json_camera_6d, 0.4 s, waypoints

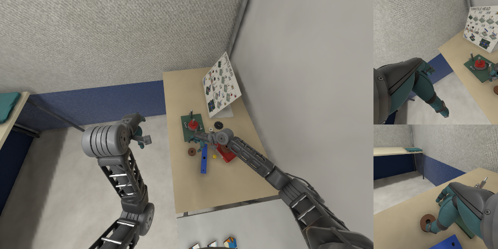R 46 135 785, -34 70 63, -70 -64 33, 45, tips 15 6 124, 15 87 125, 6 43 74, -10 40 66. L -182 32 508, 0 46 89, 15 88 -45, 96, tips 15 12 123, 21 -106 124, 4 -106 125, -13 -107 122. Base. Head -9 63. Camera 847, 0 -46 -89
{"right": {"position": [0.046, 0.135, 0.785], "rotation": [-0.629, 0.329, -0.704, -0.698, -0.637, 0.326], "gripper": 0.045, "thumb": [0.015, 0.006, 0.124], "index": [0.015, 0.087, 0.125], "middle": [0.006, 0.043, 0.074], "ring": [-0.010, 0.040, 0.066]}, "left": {"position": [-0.182, 0.032, 0.508], "rotation": [0.989, -0.133, 0.068, 0.150, 0.880, -0.450], "gripper": 0.096, "thumb": [0.015, 0.012, 0.123], "index": [0.021, -0.106, 0.124], "middle": [0.004, -0.106, 0.125], "ring": [-0.013, -0.107, 0.122]}, "base": [0.000, 0.000, 0.000], "head": [-0.150, 1.098]}

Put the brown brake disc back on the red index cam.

{"right": {"position": [0.042, 0.165, 0.829], "rotation": [-0.625, 0.333, -0.706, -0.703, -0.633, 0.324], "gripper": 0.045, "thumb": [0.015, 0.006, 0.124], "index": [0.015, 0.087, 0.126], "middle": [0.006, 0.043, 0.073], "ring": [-0.010, 0.040, 0.066]}, "left": {"position": [-0.182, 0.032, 0.508], "rotation": [0.989, -0.134, 0.068, 0.150, 0.880, -0.450], "gripper": 0.096, "thumb": [0.015, 0.012, 0.123], "index": [0.021, -0.106, 0.124], "middle": [0.004, -0.106, 0.125], "ring": [-0.013, -0.107, 0.122]}, "base": [0.000, 0.000, 0.000], "head": [-0.150, 1.097]}
